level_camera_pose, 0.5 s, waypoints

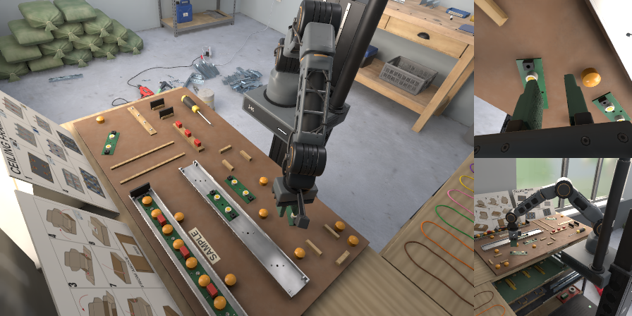R 189 606 426, 0 100 0, -98 0 -18, 30. Base. Camera 680, 6 71 70, 100 -9 0
R547651357500600500402500482030 B500500500

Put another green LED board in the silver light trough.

R556654356500600500400500494030
